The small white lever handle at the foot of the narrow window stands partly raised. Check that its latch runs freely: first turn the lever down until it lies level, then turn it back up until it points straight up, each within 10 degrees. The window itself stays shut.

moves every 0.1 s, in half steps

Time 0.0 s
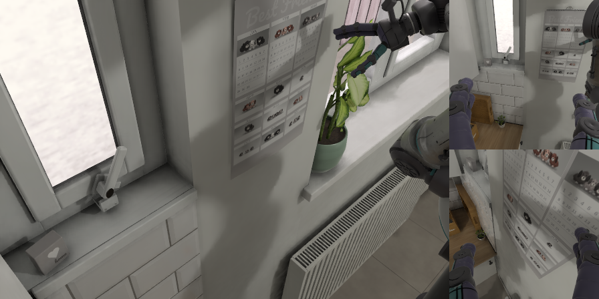C544 R556587405413550501487476596083t500450596i508549597m492549597e588569350 L595586287422507562562506578083t500550596i508451597m492451597e679605258

hold
R498500498499498496500t500504500i500496500m500496500
R493500495498494488500t500507500i500493500m500493500e479500505
R486500488496488473500t500510500i500490500m500490500e467498507
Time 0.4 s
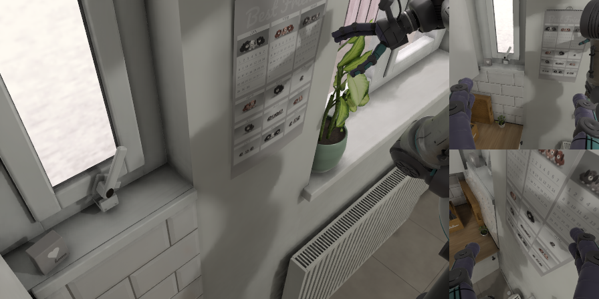C544 R555587404417556497482478596077t500455596i508544597m492544597e586569350 L595587287422507562562506578083t500550596i508451597m492451597e679605258

R477500480494484457500t500510500i500490500m500490500e462500509
R469502475494482445500t500509500i500489500m500489500e456504508
R466504471499482437500t500507500i500496500m500496500e463506507
R464504469505484434500t500506500i500496500m500496500e476506501
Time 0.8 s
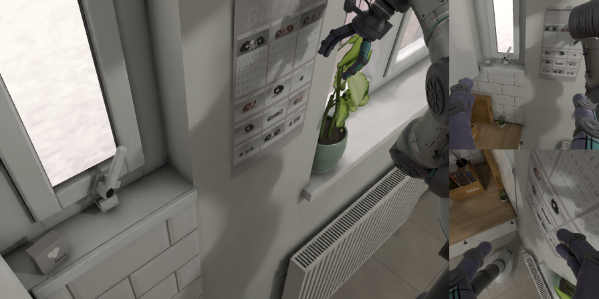C544 R549588398449585487464493593057t500466597i508534597m492534597e578570352 L594586287422507562562506578083t500550596i508451597m492451597e679605258

R464504467513488437500t500501500i500500499m500500499e473510494
R464506467520490444500t500507500i500489499m500489499e471514488
R462508466526490449500t500497500i500499500m500499500e468520483
R462510466531490454500t500499499i500499500m500499500e463530478
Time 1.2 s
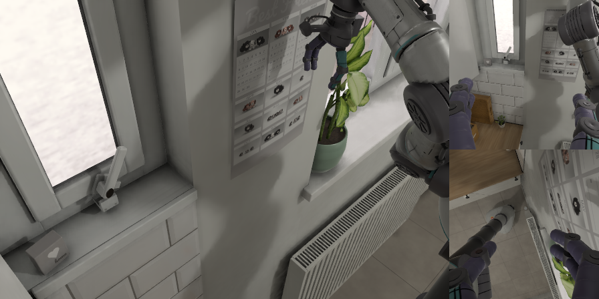C544 R541590391489599500454495589050t500468597i508529597m492529597e571573349 L594587287422507562562506578083t500550596i508451597m492451597e679605258

R460512466534490460500t500504499i500497500m500497500e461536474
R458514466537488469500t500502500i500501500m500501500e466540469
R458516466540486473500t500501500i500501500m500501500
R458516466541486480500
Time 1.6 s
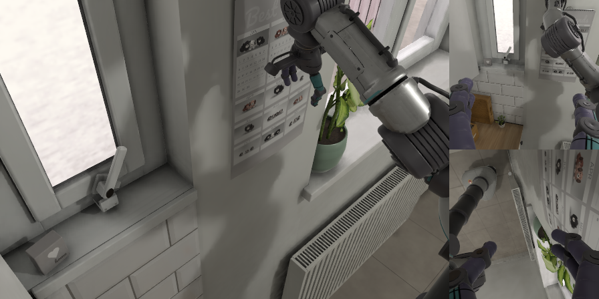C544 R532593384511595528444483581049t500470596i508529597m492529597e564581343 L594586287422507562562506578083t500550596i508451597m492451597e679605258

R458518468541484484500
R456520467540482490500
R456522467541480494500
R456524467541478498500
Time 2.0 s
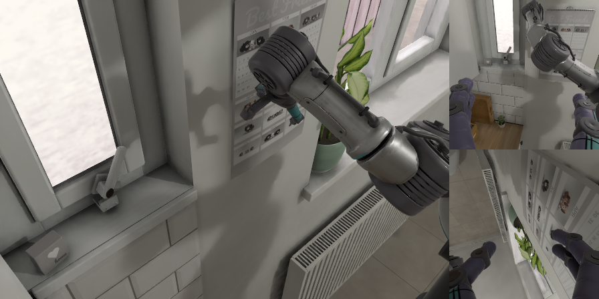C544 R523598378512581558432464564050t500469596i508530597m492530597e562591336 L594586287422507562562506578083t500550596i508451597m492451597e679605258

R454524467538474499500
R452524469538472503500e500552472
R452524471536472505500e497560475
R451524473535468507500e491572478
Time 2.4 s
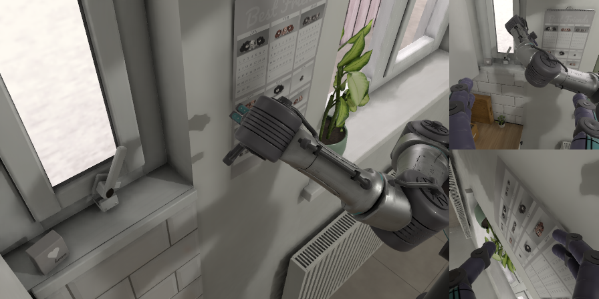C544 R512603371496561579422448536050t500469596i508530597m492530597e561602330 L594587287422507562562506578083t500550596i508451597m492451597e679605258

R449522472533466509500e494580483
R449520472533464511500e492576489
R447520472531462511500e501570492
R447518474529460510500e503560496 Le500500500
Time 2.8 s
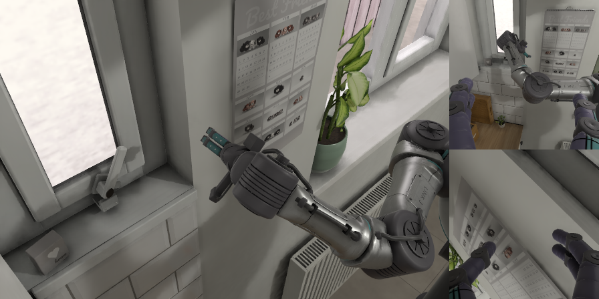C544 R500607365469539586421438500050t500469596i508530597m492530597e560619327 L594586287422507562562506578083t500550596i508451597m492451597e679605258

R445516474529458510500e504554499
R445514474529456510500e504550501
R445512476529454508500e506548503
R445514478527452506500e506540503
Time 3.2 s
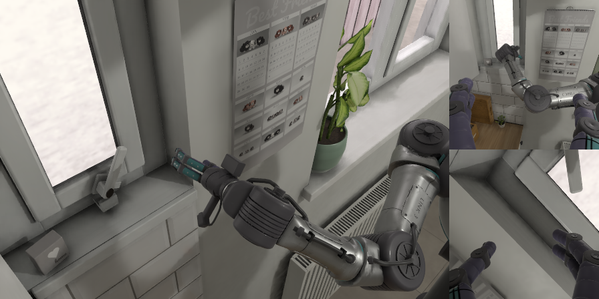C544 R487610359439518577432438461050t500469596i508530597m492530597e561630327 L594587287422507562562506578083t500550596i508451597m492451597e679605258

R445514478528452504500e506530503
R450512481526454502500e501524504
R458514486525458497500e501520504
R469512491519468497500e502510502
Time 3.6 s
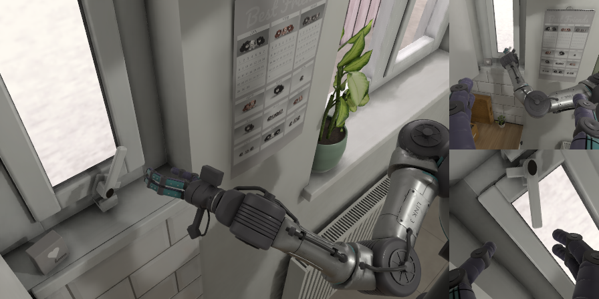C544 R477613355417506555450448431050t500469596i508530597m492530597e561636328 L594587287422507562562506578083t500550596i508451597m492451597e679605258

R482506497512480498500e502504500
R492504499506488499500
hold
hold
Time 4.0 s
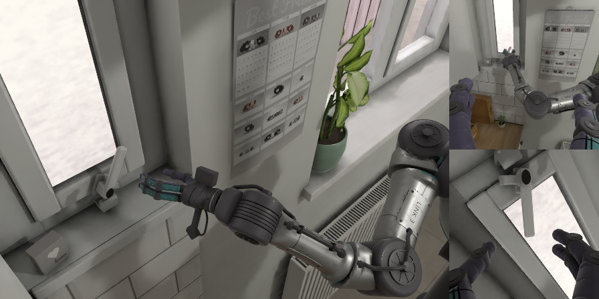C544 R475614355413505549455452425050t500469596i508530597m492530597e562636328 L594586287422507562562506578083t500550596i508451597m492451597e679605258

R498498502
R485498506500502500500t500503500i500496500m500496500
R472500510t500505500i500495500m500495500
R462502515500504500500i500495500m500495500
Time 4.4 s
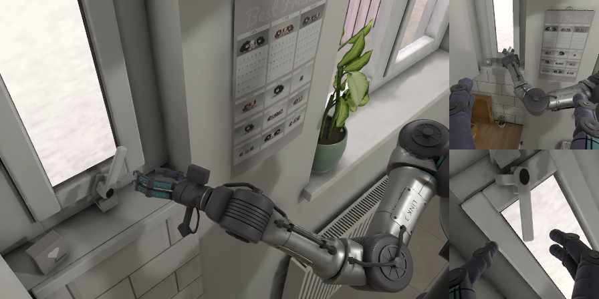C544 R471614356414505550454452425043t500472596i508527597m492527597e559635330 L594586287422507562562506578083t500550596i508451597m492451597e679605258

R455502518t500504500i500495500m500495500
R454500522500502500500t500505500i500495500m500495500
R458500522t500505500i500495500m500495500
R467502519t500505500i500495500m500495500
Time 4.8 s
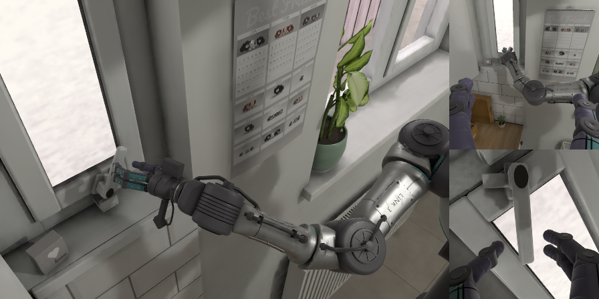C544 R461614361414504552453452426033t500477596i508521597m492521597e550633336 L594586287422507562562506578083t500550596i508451597m492451597e679605258

R478502515t500505500i500495500m500495500
R487500508t500505500i500495500m500495500
R491498505t500505500i500495500m500495500
Rt500505500i500495500m500495500
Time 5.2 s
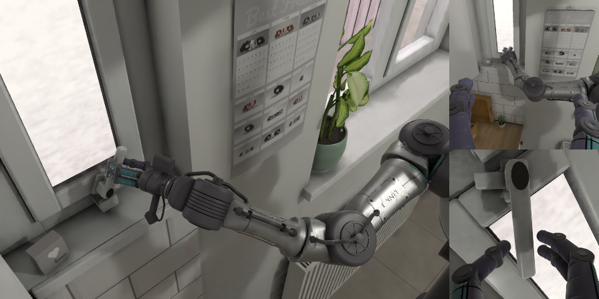C544 R458614363414504552453452426021t500483596i508516597m492516597e547632339 L594586287422507562562506578083t500550596i508451597m492451597e679605258

Rt500505500i500495500m500495500
R500500500t500505500i500495500m500495500
Rt500505500i500495500m500495500
R500500502500500502500t500501500i500499500m500495500
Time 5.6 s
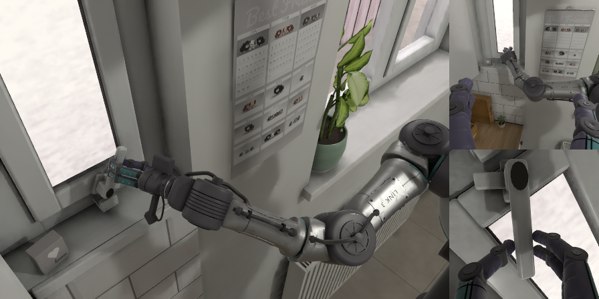C544 R458614362414504551453452426014t500487597i508513597m492512597e547632339 L594586287422507562562506578083t500550596i508451597m492451597e679605258

R501502504495502505500t500504499i500497499m500497499
R505504505490502511500t500510496i500492497m500493497
R509508509483502518500t500514493i500488495m500489495
R511512510478502523500i500487494m500487494
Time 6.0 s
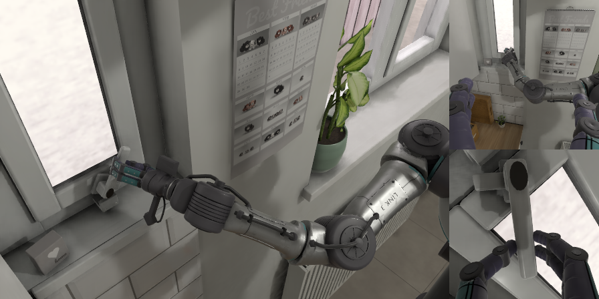C544 R459615364415500552458440432012t500489596i508513597m492512597e548634339 L594587287422507562562506578083t500550596i508451597m492451597e679605258

R513514510476502525500
R511514510474502525500t500511495i500487495
R509514507476502525500
R509514507476502525500
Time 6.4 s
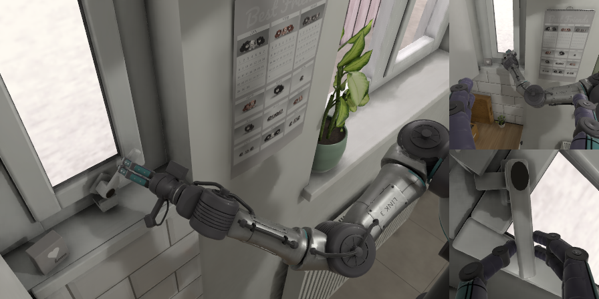C544 R462618365416494554470422445012t500489595i508512597m492512597e549640340 L594587287422507562562506578083t500550596i508451597m492451597e679605258

R509516507476500525500e508520501
R509518505476500525500
R507516505474502525500
R505516505475502523500e503516507
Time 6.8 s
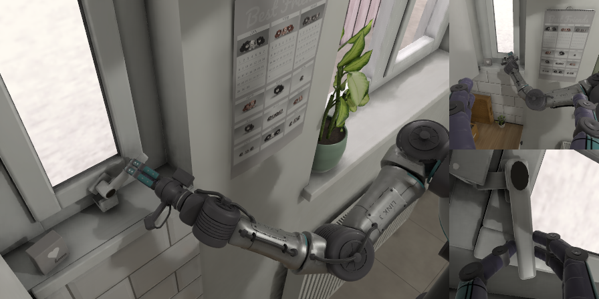C544 R463621367418489557485409461012t500489596i508512597m492511597e550645341 L594587287422507562562506578083t500550596i508451597m492451597e679605258

R506518503476500523500e506514503
R506520503476500525500e505514505
R504518503476500525500e503514507
R504518503476500523500e501514508
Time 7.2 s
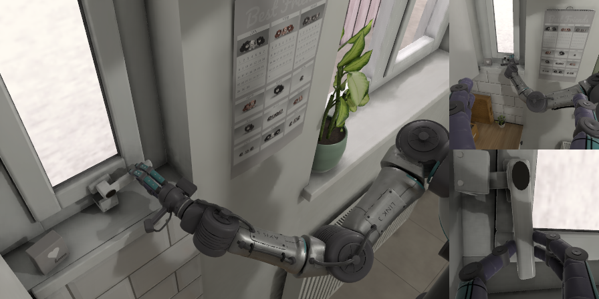C544 R464625367421484559503403478012t500489596i508512597m492511597e551647342 L594587287422507562562506578083t500550596i508451597m492451597e679605258

R502514500479500519500e499508506
R502510500486500514500e499504504
R502506500493500507500
hold
